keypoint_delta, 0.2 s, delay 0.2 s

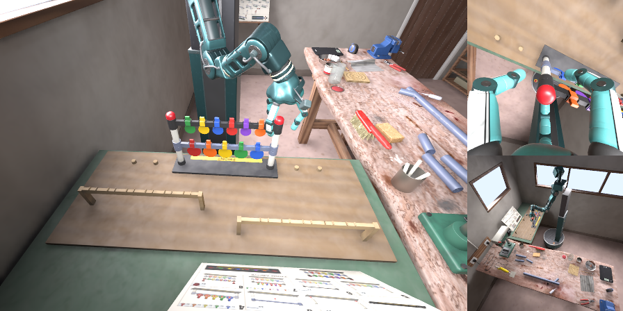R 142 391 529, 1 100 0, -99 1 14, 74, tips 0 -46 153, 39 23 153, -39 23 153. Base. Camera 612, 0 71 71, 100 -1 0

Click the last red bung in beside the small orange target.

R531413561502495463494498466t500499500i501501501m499500500 B500500500
